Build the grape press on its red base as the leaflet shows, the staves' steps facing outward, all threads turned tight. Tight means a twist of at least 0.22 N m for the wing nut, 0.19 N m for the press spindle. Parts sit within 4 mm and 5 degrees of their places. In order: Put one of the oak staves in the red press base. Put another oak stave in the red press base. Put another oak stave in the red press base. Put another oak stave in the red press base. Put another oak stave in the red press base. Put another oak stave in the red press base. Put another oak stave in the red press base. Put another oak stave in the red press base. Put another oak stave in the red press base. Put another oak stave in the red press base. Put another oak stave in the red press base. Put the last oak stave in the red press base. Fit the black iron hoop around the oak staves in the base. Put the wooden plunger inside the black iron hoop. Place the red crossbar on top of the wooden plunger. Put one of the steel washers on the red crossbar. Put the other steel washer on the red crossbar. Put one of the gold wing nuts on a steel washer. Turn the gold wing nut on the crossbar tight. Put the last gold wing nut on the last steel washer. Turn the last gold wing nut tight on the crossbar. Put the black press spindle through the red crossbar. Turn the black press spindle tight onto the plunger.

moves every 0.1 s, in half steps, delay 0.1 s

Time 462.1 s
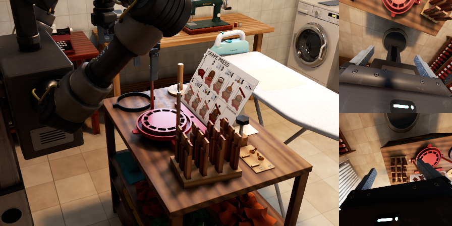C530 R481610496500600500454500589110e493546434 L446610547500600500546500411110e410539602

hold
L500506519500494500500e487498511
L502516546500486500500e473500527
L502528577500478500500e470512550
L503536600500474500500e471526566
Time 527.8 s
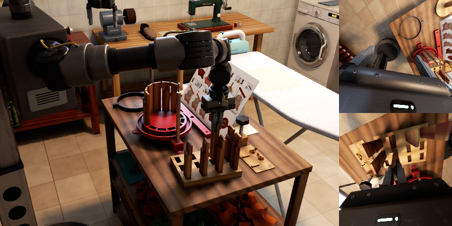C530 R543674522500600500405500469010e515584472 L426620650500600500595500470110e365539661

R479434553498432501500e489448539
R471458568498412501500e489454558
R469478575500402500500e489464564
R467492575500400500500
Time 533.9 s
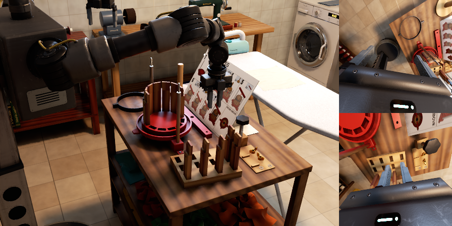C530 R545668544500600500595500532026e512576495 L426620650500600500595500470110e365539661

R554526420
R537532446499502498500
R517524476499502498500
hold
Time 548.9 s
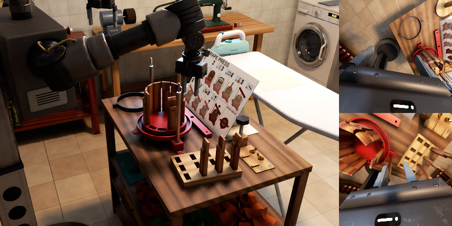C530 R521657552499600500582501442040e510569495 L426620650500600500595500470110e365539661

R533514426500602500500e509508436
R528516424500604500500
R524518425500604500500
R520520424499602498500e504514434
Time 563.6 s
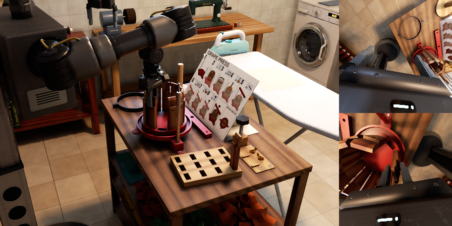C530 R484676567501600499440500420026e506580518 L427620650500600500595500470110e366539661

R512426479500504500500e497440465
R528428457500508500500e505442442
R547448430500514500500
R563472408499520503500
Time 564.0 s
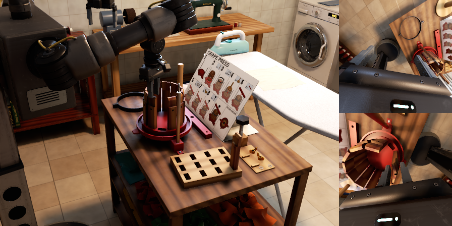C530 R486663563501600499438500421026e506569511 L426620650500600500595500470110e365539661

R573486399499524503500
R577490400500524500500
R581494407500524500500e512502393
R589500417500524500500e506506408
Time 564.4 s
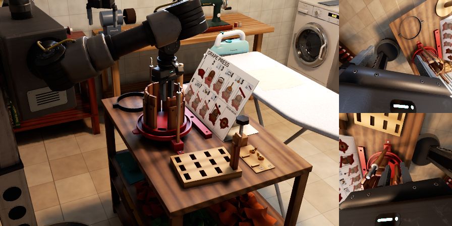C530 R500659544500600499427500432026e511568489 L427620650500600500595500470110e365539661

R600510430500524500500e505514429
R607518441499522498500
R612524450499522498500
R614528455500522500500
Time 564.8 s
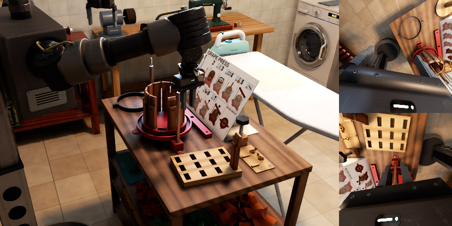C530 R519660529500600500417500445026e512571473 L426620650500600500595500470110e365539661

R614528457500524500500
R615528459499524498500
R613528460499522498500
R609528461499520498500e508528533
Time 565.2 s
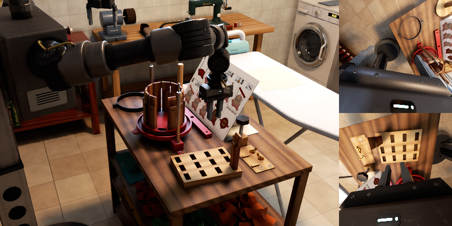C530 R542666520499600500409499459026e514577471 L426620650500600500595500470110e365539661

R587534470499516498500e507528536
R559540481499512498500e507532527
R527528493e503518516
Re502510506
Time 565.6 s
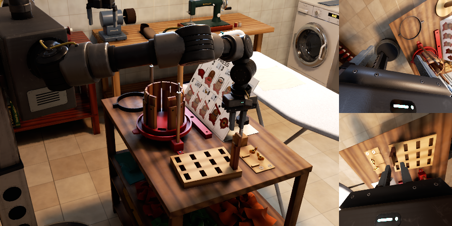C530 R560673513499600500405499470026e515583477 L427620650500600500595500470110e365539661

R501500502
hold
hold
R501524502
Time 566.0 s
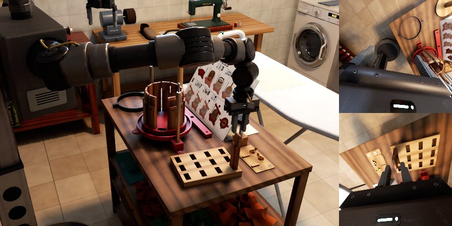C530 R561674513500600500404499471026e516584478 L426620650500600500595500470110e365539661

R500548500
R500562500
R500556500499502498474
R498534501e503530497
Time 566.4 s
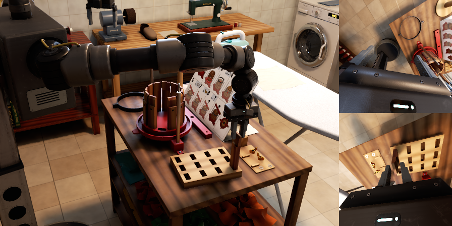C530 R562682513500600499404499471026e516589479 L426620650500600500595500470110e365539661

R500512500
hold
hold
hold
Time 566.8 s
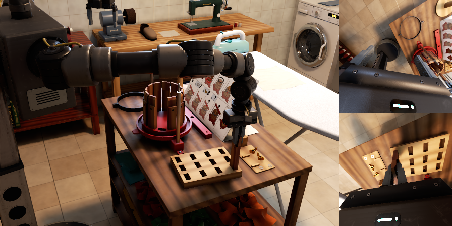C530 R562686513500600499404500472011e517593478 L426620650500600500595500470110e366539661

R500494500
R500470500
R498440501
R492416502500496500500
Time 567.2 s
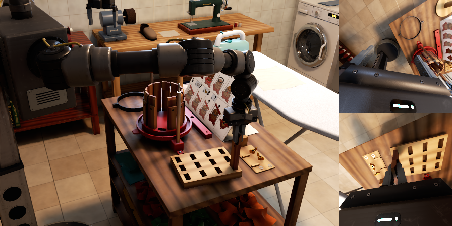C530 R562683513500600499404500471010e517592478 L427620650500600500595500470110e366539661

R482408508500492500500
R455418518501484502500
R428436531501474502500e488448475
R403462544500462500500e489458478
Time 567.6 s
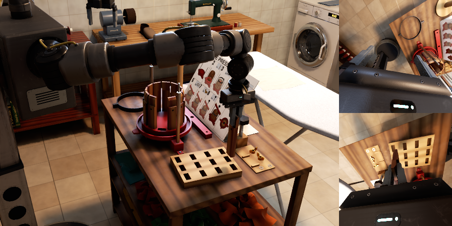C530 R556666516500600500407500464010e515581474 L426620650500600500595500470110e366539661

R387482549500454500500
R380496551499452503500
R379500554499452503500e495478518
R379502555499452503500e493468536
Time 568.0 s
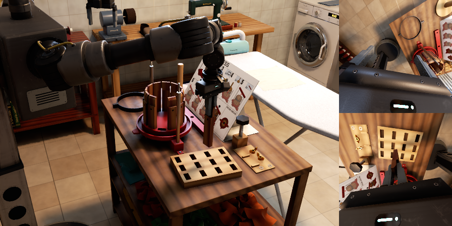C530 R534662525501600499422500437010e513575471 L426620650500600500595500470110e365539661

R377502556501452502500e493470542
R378500558501452502500
R381500561501450502500
R397502577499450503500
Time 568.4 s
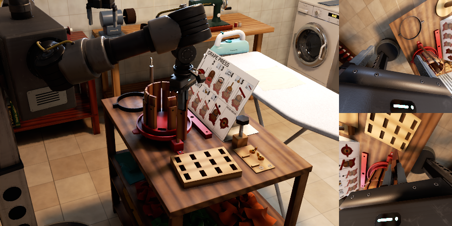C530 R510662537502600499447500415010e512570479 L426620650500600500595500470110e366539661

R418502598499450503500e483488610
R443502611499452503500
R463504608500456500500
R480518576502472499500
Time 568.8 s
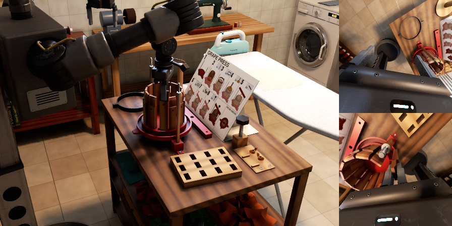C530 R495663556501600499479499402010e509568500 L426620650500600500595500470110e366539661

R491530538502486499500
R499524509
R502510499
hold
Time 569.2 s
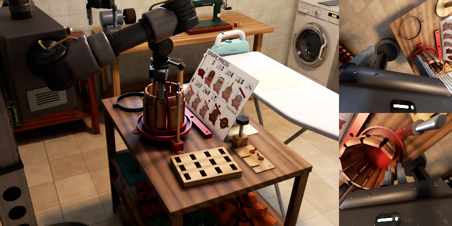C530 R493667564501600499489499401010e506571511 L426620650500600500595500470110e365539661

hold
hold
R500506500
R500512500
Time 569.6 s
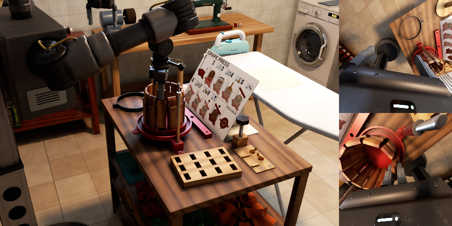C530 R493667564501600499489499401010e507571511 L426620650500600500595500470110e365539661

R500514500
R500512500
R500512500
R497512499
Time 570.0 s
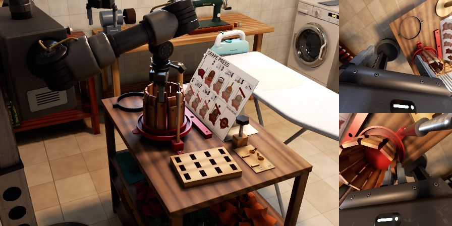C530 R493670564501600499488500401010e507573511 L426620650500600500595500470110e365539661

hold
hold
R500500500
hold
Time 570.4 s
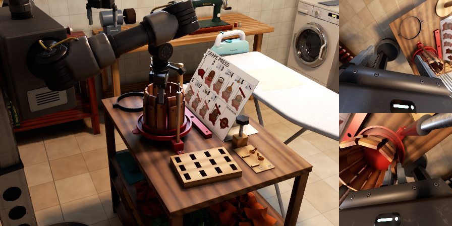C530 R493671564501600499489499401010e507574512 L426620650500600500595500470110e365539661

hold
R500508500 L510504484500486500460
R500518500 L523510465500470500460
R500524500 L537516446500456500460
R499522498 L546520435500446500460
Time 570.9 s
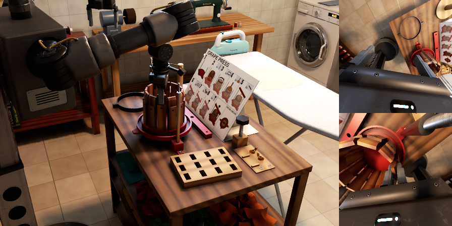C530 R493673564502600499488499401010e507576512 L428621647500600500598500479104e368539660

L550522427500438500460
R500504500500500500516 L548522428500436500460
L548522428499436498469e569502472
R500496500 L548522428499436498500
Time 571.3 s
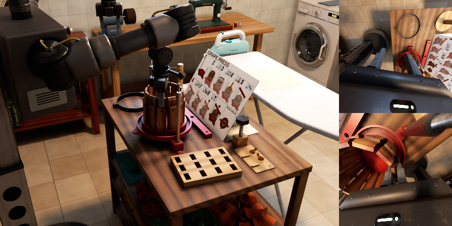C530 R493676564501600499488499401010e508578513 L438625633499600500598501520047e382540657

R500468500 L550522427499436498500
R503436501e491450486 L550522427500436500500
R514412512e484436488 L550522425500436500500
R529406526501498502500e479438498 L548520428499438498500
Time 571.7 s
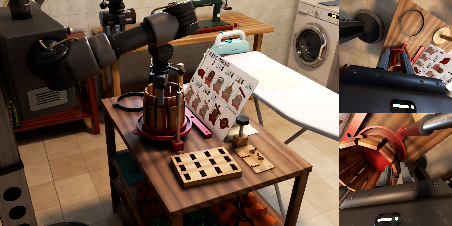C530 R493670564501600499489499401026e507573512 L448630618500600500580500560030e397541650

R549412549e473448515 L548520428499438498500
R567420565 L549522430499436498500
R578424572 L549524430500436500500
R577426570500500500504 L548522434500440500500
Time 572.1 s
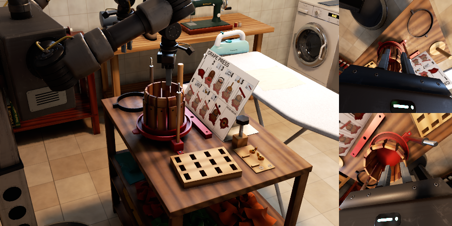C530 R502652572500600500489500401026e502562514 L458634604500600500546500589030e411545640

R566434561 L539518444500450500500
R551448547502498499500 L526512458499464498500
R527470527 L512504479499480498500
R510488512 L504502492
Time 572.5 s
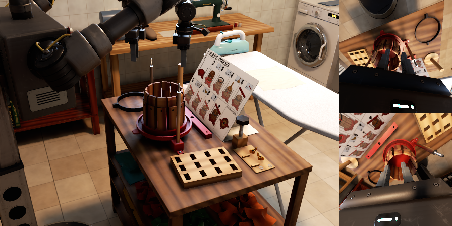C530 R516639585499600500490500401030e493559527 L466638592499600500513500599030e421550631

L499500498
hold
hold
hold
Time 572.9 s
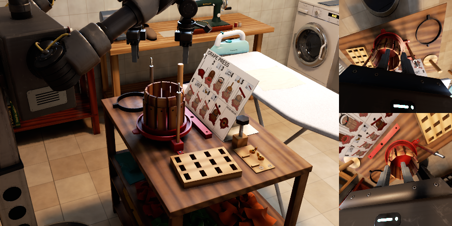C530 R517637586500600500490500400030e491559529 L466638591500600500509500600030e422550631

hold
B500500501
B503500510
B508500527
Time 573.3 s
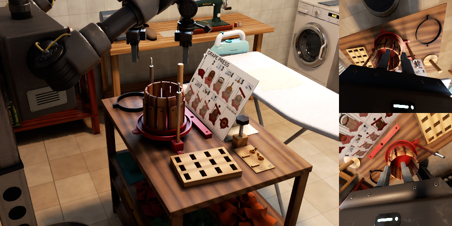C530 R517637586500600500491500400030e491559529 L466638591500600500509500600030e422550631

R499500504 L499500504 B513501545
R499502511 B516501557
B517501560
L497502505 B516501557
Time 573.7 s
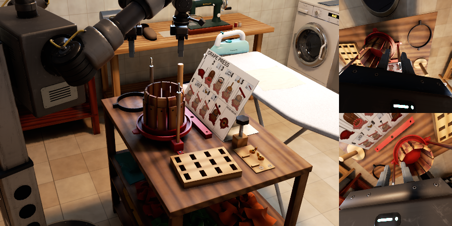C530 R512637610500600500505500400030e494559546 L461638608500600500495500600030e412550639

B514501548
B509500531
R502498493 L502498493 B504500514
B503500514
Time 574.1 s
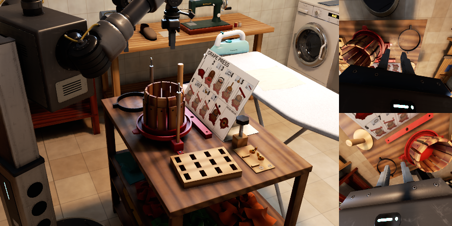C530 R504638629500600500517500401030e494559567 L454638621500600500483500599030e401550647

B507500528
B511501546
R495502510 B514501557
B515501559
